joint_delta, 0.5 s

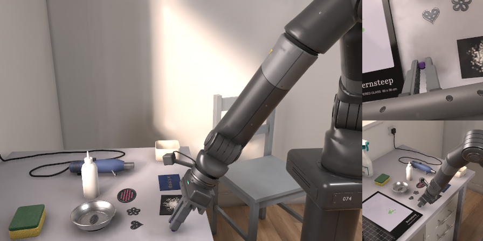R joints 35 43 -42 127 -52 -17 -98, 198 -519 767, 1 -50 -87, -100 -3 0, 12. Camera 850 -554 1228, -95 7 -30, 8 100 0

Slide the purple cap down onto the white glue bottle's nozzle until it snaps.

R669371639475230614648488
